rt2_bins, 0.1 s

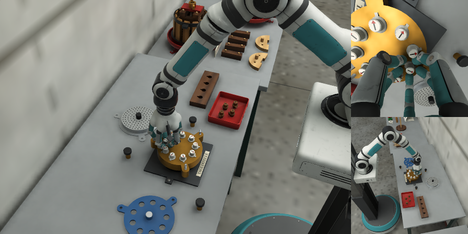R 581 96 76, 0 -1 -100, 93 -38 0, 28, tips 0 -22 146, 21 -7 146, 14 16 145, -13 18 146, -21 -7 146. Base. Camera 230 870 1010, 27 -67 -69, -92 -39 2

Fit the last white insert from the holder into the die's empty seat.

0 129 128 136 128 128 128 201 128 128 128 128 128 128 128 128 128 128 128 128 128 128 128 128 128 128
